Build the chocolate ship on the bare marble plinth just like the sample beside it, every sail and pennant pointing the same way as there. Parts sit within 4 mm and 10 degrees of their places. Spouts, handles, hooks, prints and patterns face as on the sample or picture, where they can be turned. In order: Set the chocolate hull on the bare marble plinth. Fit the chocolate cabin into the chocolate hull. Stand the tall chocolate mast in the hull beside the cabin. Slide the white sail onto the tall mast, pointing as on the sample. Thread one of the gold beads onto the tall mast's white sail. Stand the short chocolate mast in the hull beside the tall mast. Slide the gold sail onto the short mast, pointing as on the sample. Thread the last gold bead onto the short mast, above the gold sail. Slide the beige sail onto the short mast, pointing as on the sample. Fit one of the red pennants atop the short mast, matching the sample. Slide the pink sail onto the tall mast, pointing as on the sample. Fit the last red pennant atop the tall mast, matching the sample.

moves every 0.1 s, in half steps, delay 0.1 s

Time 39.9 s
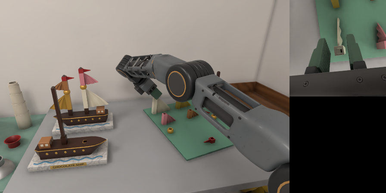C525 R514590448564573526538499407031e527543365

R500508500500500500482
R500504500
hold
hold
hold
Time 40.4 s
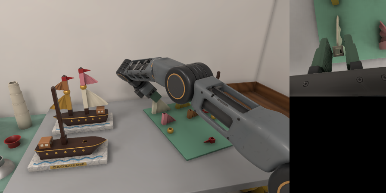C525 R514594449564573525538499407020e527544365

hold
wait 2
R500494500
R500488500
R500474500502504504500
R498460498506508508500
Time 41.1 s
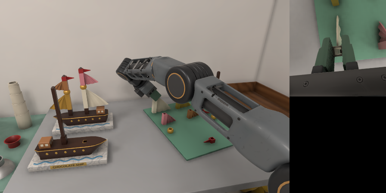C525 R514593448564573525537499407016e527544365

R492448494511516514500
R486446487515524523500
R479448481519534531500
R473454475521542537500
R467458471519546537500
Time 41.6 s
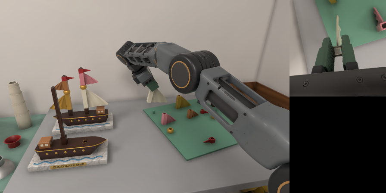C525 R511579445553582523514518403016e529536362

R463462466517548537500
R461464464517548537500
R461466462515550537500
R459466462511552536500
R459466464509552536500
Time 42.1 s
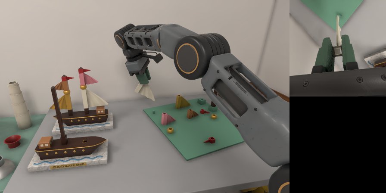C525 R501570437534592518466530411016e531525357

R461466464505552534500
R461464462503554532500
R459464462501554532500
R457464462499554532500
R459464462495554532500
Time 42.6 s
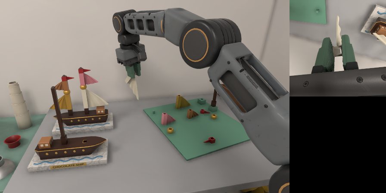C525 R489559426509599512417514446016e533517351

R461464464493554532500
R461462464491556530500
R459464462487556529500
R459464462485554529500
R459462462483554527500
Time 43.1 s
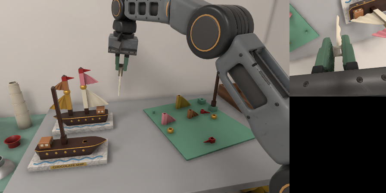C525 R478551417487599506401487491016e535511346

R459462464479554527500
R459464464477552527500
R461462464473552525500
R461460462471550525500
R459462462469550523500
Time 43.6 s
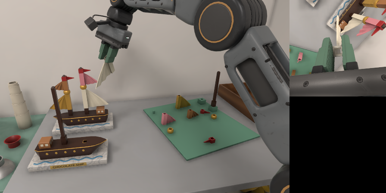C525 R466539406461592499419467548016e537506341

R459462462467548523500
R459464462465546523500
R461466462463546523500
R459470462461544520500
R457480462459542520500
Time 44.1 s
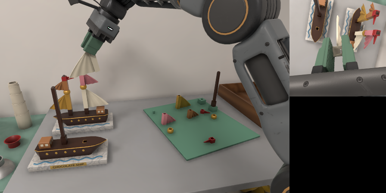C525 R455530396440580493457476587016e539502336

R459494466461536516500
R465502471467528513500
R475508479478518509500
R484510487488510506500
R494508494494506504500
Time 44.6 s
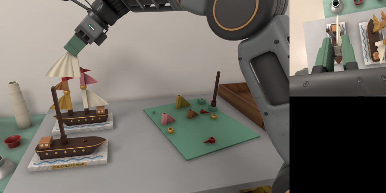C525 R445529389428569489484499599016e539500332

R498502498
hold
hold
R492500494
R484502487
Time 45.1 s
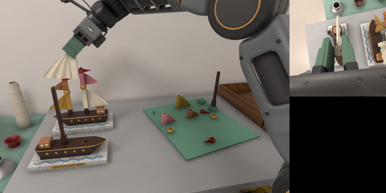C525 R444530388427568490486500599016e539499332

R473502477
R463502470502500498500
R457504466
R457504468
R467504475
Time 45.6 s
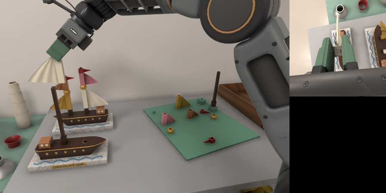C525 R435531381428569490486499599016e536501330

R479508483
R488512492
R496516496
R500528498
R502540502
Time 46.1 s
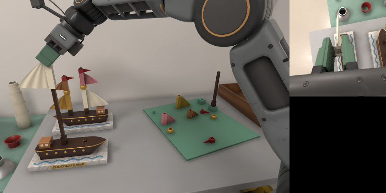C525 R431534377428569490486499599016e533502329

R500554502
R500566502
R500572500
R502574500
R502574500
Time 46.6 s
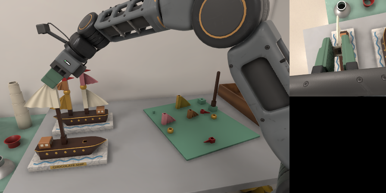C525 R431551378428569490486499599016e532502330

R502574500
R500572502
R500568502
R502560500
R502544500
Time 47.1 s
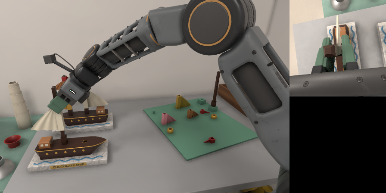C525 R431571378428569490486499599016e529505332

R502526500
R502510500500502500514
R502504500
hold
hold
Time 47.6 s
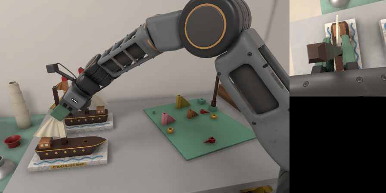C525 R431576378428569491486499599021e528507333

hold
hold
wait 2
R506494500
R514486503
R528474505
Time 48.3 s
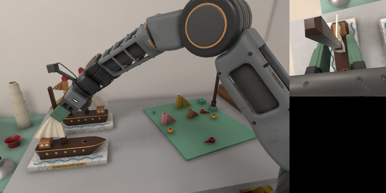C525 R432575378428569491486499599030e528506333

R542466506500502498508
R562464513500506498500
R577468521500510498500
R591486530500514498500
R601504534500516496500
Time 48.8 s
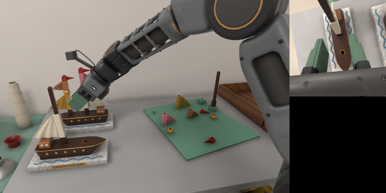C525 R448567381428570495492499600038e538499330

R604522540500518496500
R604534544500520498500
R604538544500522498500
R606538544500522498500
R606540544500522498500
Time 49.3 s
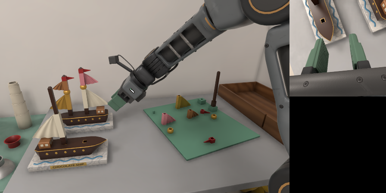C525 R474573391430571506508499600038e550494327

R606540544500522500500
R606540544500522500500
R604540544500520500500
R602546544500520502500
R594550540500520502500
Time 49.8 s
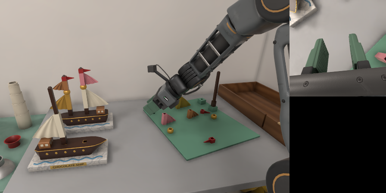C525 R506584403432570521530500595038e558494330

R577554533502518502500
R557554524502516502500
R533544515500512502500
R516532507500506500500
R506518502
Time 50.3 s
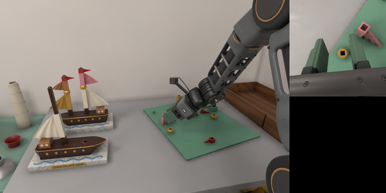C525 R522597410434568531543500590038e562498340

hold
hold
hold
R500508500500502500500
R500516500500504500500
R500530500500506502500
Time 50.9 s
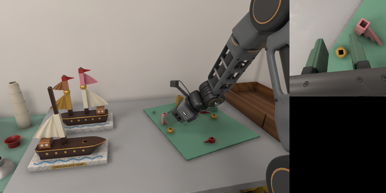C525 R522600410435569532544500590038e562499341

R500538500
R500538500500504500500
R500532500
R500520500
R500508502500500500483
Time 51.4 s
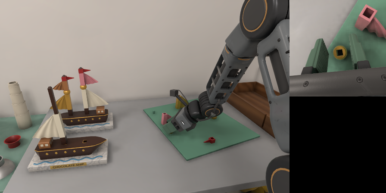C525 R522609410435568534547500588038e561503347

R500504500
hold
hold
R500500500
hold
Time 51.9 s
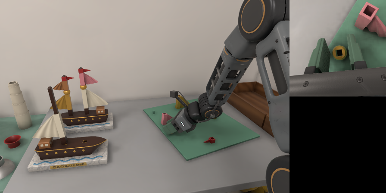C525 R522610410435568534547500588032e561503348

hold
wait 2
R500494500
R500484500
R494466498500496500500
R484450493500494498500
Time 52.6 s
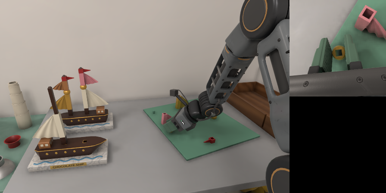C525 R522607410435568534547500588024e561503347

R469434487500490498500
R453424480500486498500
R435424473498484498500
R421428469498482498500
R415434467498482498500
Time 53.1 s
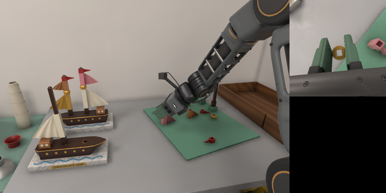C525 R512591406434570527538500593024e560495334

R413434464500482498500
R413434464500480500500
R413436464498480500500
R415436465498482500500
R413436464500482500500
